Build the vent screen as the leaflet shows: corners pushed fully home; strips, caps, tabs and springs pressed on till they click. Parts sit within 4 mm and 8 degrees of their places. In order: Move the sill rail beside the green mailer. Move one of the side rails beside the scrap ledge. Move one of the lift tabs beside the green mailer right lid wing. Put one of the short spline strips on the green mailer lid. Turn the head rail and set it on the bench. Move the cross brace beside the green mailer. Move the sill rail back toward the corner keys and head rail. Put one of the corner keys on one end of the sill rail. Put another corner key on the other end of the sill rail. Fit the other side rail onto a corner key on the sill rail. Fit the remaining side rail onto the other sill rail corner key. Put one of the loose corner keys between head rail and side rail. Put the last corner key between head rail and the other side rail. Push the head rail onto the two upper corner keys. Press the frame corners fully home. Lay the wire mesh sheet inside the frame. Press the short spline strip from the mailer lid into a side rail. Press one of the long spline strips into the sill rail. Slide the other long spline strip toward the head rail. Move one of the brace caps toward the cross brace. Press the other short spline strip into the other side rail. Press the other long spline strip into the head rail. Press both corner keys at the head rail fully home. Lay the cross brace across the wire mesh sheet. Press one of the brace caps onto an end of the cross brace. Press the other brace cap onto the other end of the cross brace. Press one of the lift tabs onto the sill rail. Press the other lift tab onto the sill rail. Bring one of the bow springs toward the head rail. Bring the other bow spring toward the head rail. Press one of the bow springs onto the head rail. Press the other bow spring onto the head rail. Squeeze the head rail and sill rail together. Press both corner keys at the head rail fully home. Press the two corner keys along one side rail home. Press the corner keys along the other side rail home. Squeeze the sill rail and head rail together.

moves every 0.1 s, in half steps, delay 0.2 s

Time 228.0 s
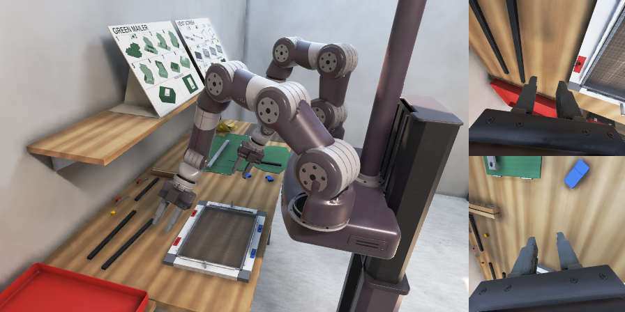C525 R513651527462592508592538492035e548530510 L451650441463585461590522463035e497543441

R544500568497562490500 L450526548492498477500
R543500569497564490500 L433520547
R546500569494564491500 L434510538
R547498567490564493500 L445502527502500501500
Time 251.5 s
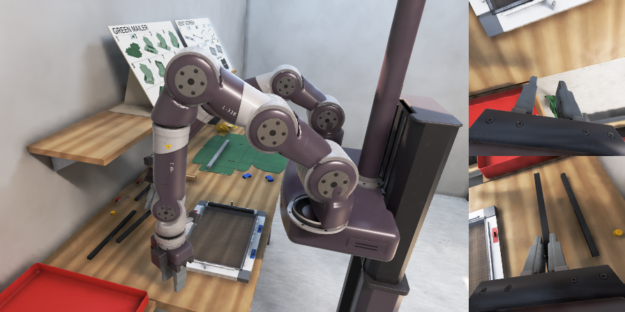C525 R446650467475575439407499538012e507556494 L469651389500600500575500434035e484526389

R627468519522490474500
R623464532525488469500
R621466538528488466500
R620468539526488465500
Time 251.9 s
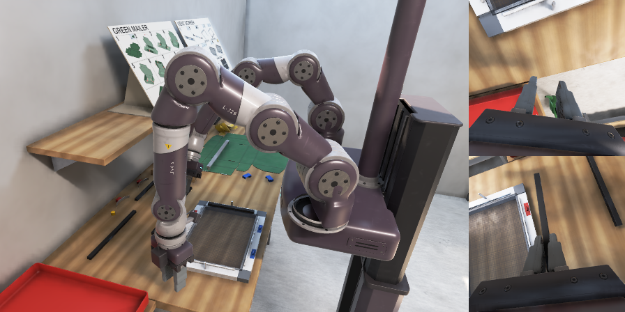C525 R468645470487584447406507534012e518539493 L469651388500600500575500434035e484526389

R622470540528488466500
R623472539529486464500
R621474538529486464500
R620476539528488466500
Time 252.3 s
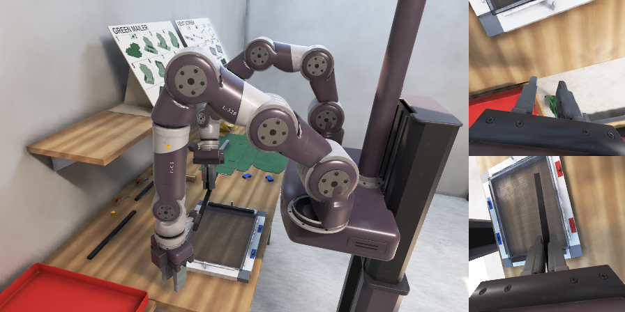C525 R492638478511593464407522529012e525526492 L469652389500600500575500434035e484527389

R619480541528488466500
R594486537528492476500
R540490530526496499500
R485492521523498519500
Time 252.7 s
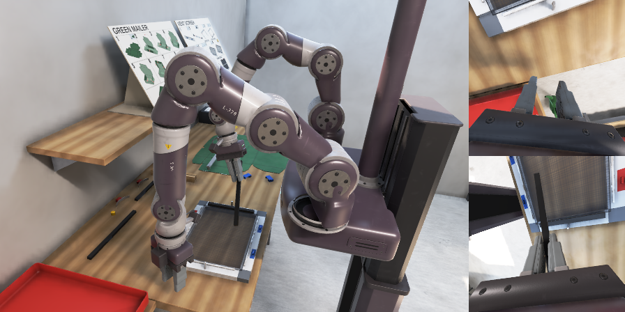C525 R516634486534593483411537528012e531520490 L469651389500600500575500434035e484527389

R446494510515500533500
R424496499510504540500
R417496491508508543500
R417496484506508542500
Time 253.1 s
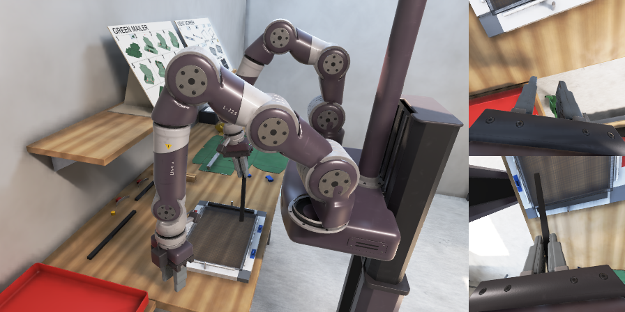C525 R509633489516599497407516532012e535517487 L469651389500600500575500434035e484527389

R419498475501508543500
R420500473498508543500
R421502479498506543500
R421502486498504543500
